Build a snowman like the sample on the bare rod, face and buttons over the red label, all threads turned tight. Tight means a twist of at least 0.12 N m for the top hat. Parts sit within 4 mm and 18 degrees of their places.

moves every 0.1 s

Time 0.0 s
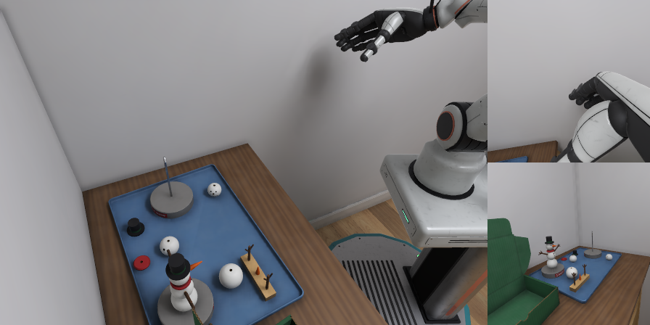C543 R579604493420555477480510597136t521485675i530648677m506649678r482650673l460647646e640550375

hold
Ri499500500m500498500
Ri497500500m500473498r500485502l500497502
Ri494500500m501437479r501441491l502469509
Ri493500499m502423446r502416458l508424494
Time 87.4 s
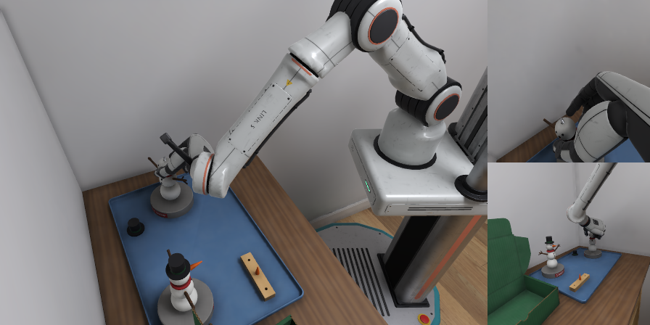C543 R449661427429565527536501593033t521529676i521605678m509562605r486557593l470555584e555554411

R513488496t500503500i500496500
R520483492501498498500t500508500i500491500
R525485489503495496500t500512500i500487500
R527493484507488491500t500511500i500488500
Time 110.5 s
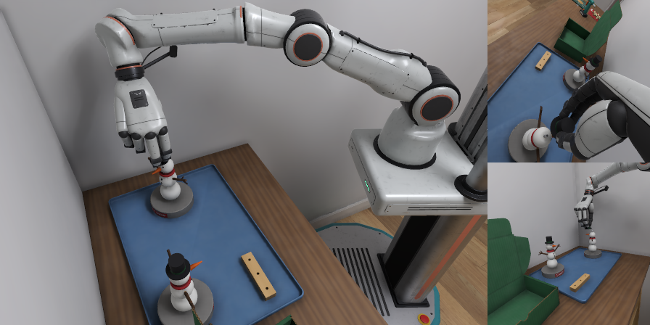C543 R445644420495599514538515409023t521544676i534589678m508589678r485561580l469559572e534576440

R504502513499500500500
R505503518498500500500
R504504517
R503505512
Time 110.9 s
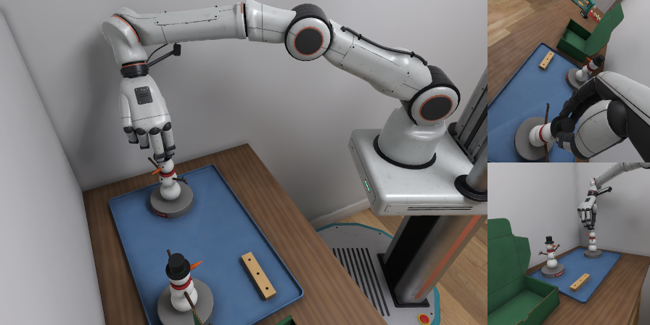C543 R446645426495599512538513408023t521544676i534589678m508589678r485561580l469559572e535574443

R503507506
R502508502
R501508500
R501506500
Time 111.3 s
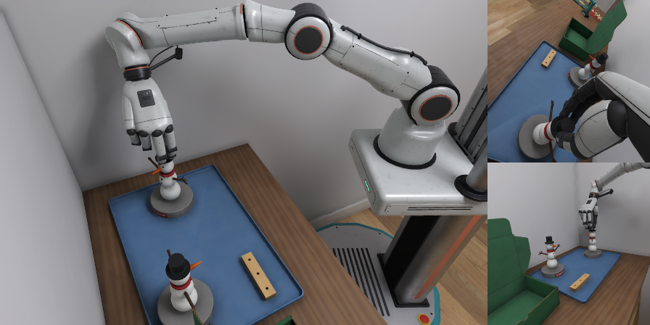C543 R447649428495599512538513408023t521544676i534589678m508589678r485561580l469559572e535574444

hold
hold
hold
R502500501500508501500
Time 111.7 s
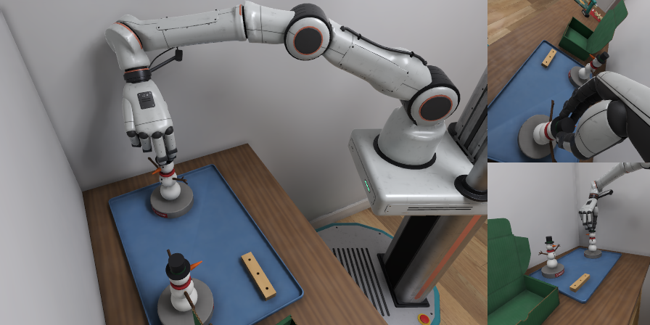C543 R447650428495599512537513408023t521544676i534589678m508589678r485561580l469559572e535574444

R501500500500518501500
R501500500500530500500t500512497m500493497
R500499501501539500500
R501499501501544501500
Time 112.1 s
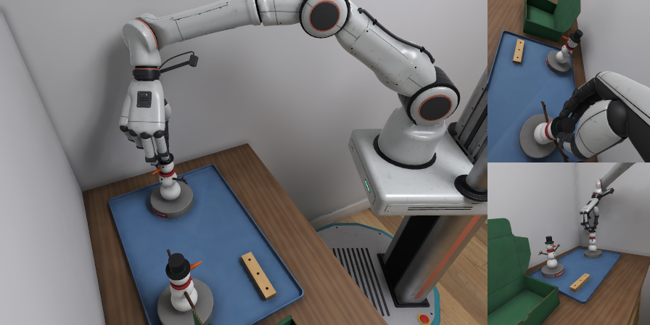C543 R447650427503599515490515402023t520544676i534588678m508589678r485561580l469559572e542561445

R501499501501544501500
R500499501501543501500
R500500501501542501500
R501499501501539501500
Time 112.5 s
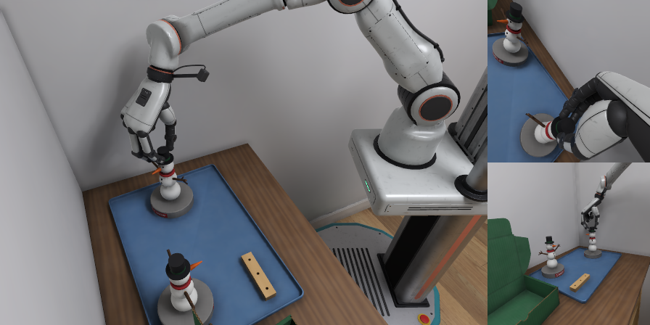C543 R447650427513599511433517428023t520544676i534588678m508589678r485561580l469559572e554548444

R501499501501535501500
R501500501501532501500
R501499501501531501500t503512497
R501499501501530500500
